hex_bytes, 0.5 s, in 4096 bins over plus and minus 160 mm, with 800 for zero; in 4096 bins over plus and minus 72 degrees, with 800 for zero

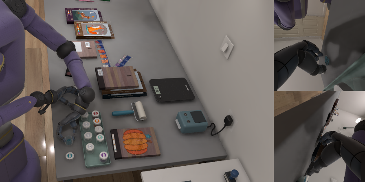R -126 1118 1042, 91 41 3, -2 -2 100, 83, tips 17 -11 104, 26 92 107, 7 92 107. L -124 1116 810, 22 70 -68, 95 2 32, 26, tips 16 -18 106, 26 -60 107, 7 -60 107. Camera 1144, 11 69 71, 99 -15 0

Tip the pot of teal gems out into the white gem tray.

80080080080080080000080080080080080080080080080077583867881686D8C4DED800800800800800800800800800
